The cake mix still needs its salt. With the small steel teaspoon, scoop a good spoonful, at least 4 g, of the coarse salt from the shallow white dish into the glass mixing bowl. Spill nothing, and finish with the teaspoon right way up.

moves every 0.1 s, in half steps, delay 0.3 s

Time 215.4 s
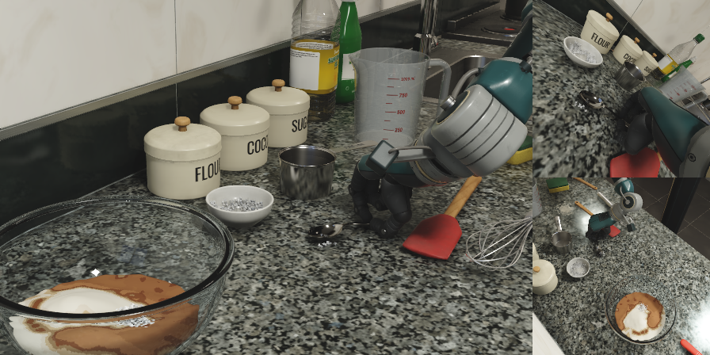C522 R535600449490598518455479587000t518537605i519554607m506543567r490540560l479540554e604519469

R504480499496502501500
R504472499491504505500
R504468499488504509500
R502464499485504512500t501503499i501496498m500501500r500501500
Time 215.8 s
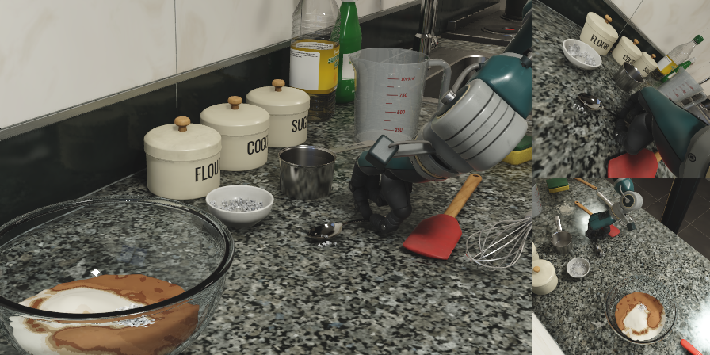C522 R535598449490598518455480587000t517537605i519554608m506543567r490541559l478541554e605519469

R502464499483504513500
R504472499486504509500t501505498i501495497m500501498r500501498l500500499
R504480499489504506500
Rm500500497r500501498l500501498
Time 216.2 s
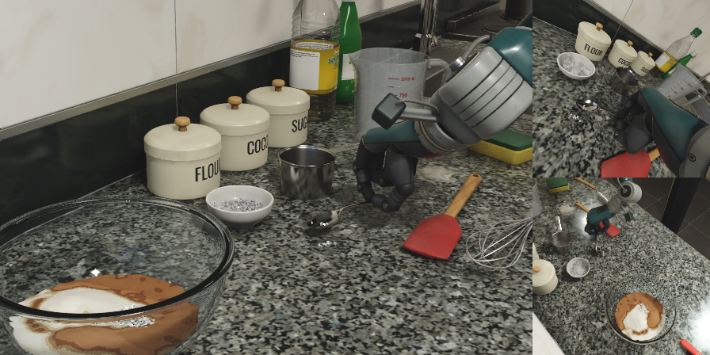C522 R535591449484598508459485590000t518537606i519553608m506544567r490541559l478541554e611517472

R502496499498500501500
hold
hold
Rm500501499r499501499l500500499
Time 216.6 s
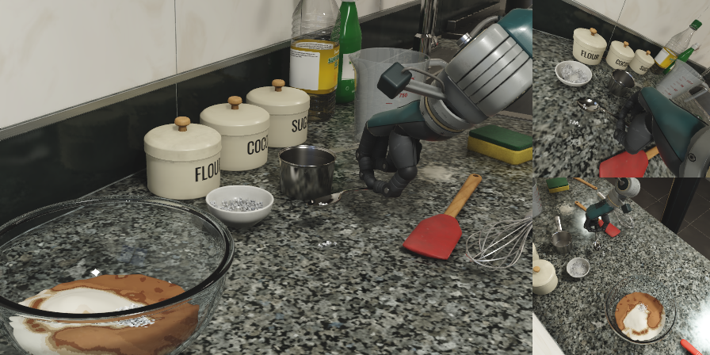C522 R535588449480598503461490592000t518537606i519553608m506544564r490542557l478541552e615516474

hold
hold
R494496500503504497500
R482492503506508493500
R464486507510514488500
